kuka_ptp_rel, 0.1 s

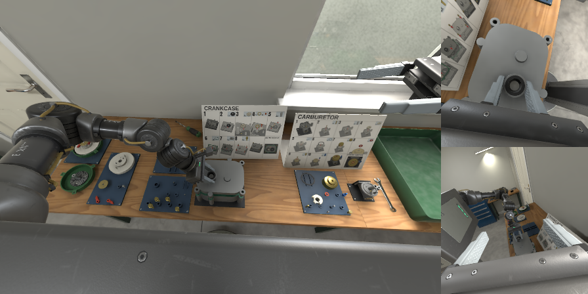R joints 37 71 -1 120 -57 48 -95, 412 -291 549, 10 97 -24, 99 -13 -8, 110. L joints 70 32 -102 121 -44 -22 -104, 385 55 144, 3 -53 -85, -100 -6 0, 41. Torso joints 874. Base. Head 3 56. Camera 122 3 749, 56 3 -83, 5 -100 0

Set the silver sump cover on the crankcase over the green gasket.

R: PTP_REL {A1 -0.06, A2 0.02, A3 0.05, A4 0.01, A5 0.02, A6 0.02, A7 0.00}
L: PTP_REL {A1 -0.32, A2 0.03, A3 -0.04, A4 -0.34, A5 0.23, A6 -0.01, A7 -0.50}
L: GRIP(0.8)
